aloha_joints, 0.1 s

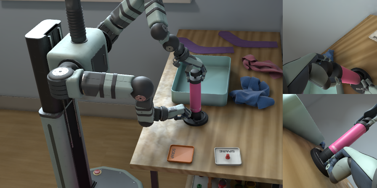R joints 90 -10 23 100 -49 74 -76, 472 103 18, 55 32 -77, 67 38 64, 0, tips 18 37 67, 14 40 105, 5 37 62, -9 34 56. L joints 137 12 53 111 70 -1 27, 502 126 213, 0 0 -100, -89 -45 0, 42, tips 13 -10 104, 21 -65 106, 4 -65 106, -10 -57 101. Torso joints 671. Base. Camera 830 -1402 1158, -30 79 -54, 95 31 -7
[2.391, 0.216, 0.924, 1.945, 1.217, -0.025, 0.466, 0.52, 0.013, -0.010, 0.104, 0.021, -0.065, 0.106, 0.004, -0.065, 0.106, -0.010, -0.057, 0.101, 1.577, -0.166, 0.410, 1.751, -0.860, 1.289, -1.325, 0.00, 0.018, 0.037, 0.067, 0.014, 0.040, 0.105, 0.005, 0.037, 0.062, -0.009, 0.034, 0.056, 0.671, 0.000, 0.000, 0.000]

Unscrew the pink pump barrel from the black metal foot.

[2.381, 0.209, 0.923, 1.937, 1.211, -0.028, 0.471, 0.34, 0.023, -0.065, 0.076, 0.017, -0.030, 0.092, 0.004, -0.043, 0.098, -0.009, -0.051, 0.100, 1.564, -0.159, 0.416, 1.740, -0.844, 1.276, -1.324, 0.00, 0.018, 0.037, 0.068, 0.014, 0.039, 0.104, 0.005, 0.037, 0.062, -0.009, 0.034, 0.055, 0.670, 0.000, 0.000, 0.000]
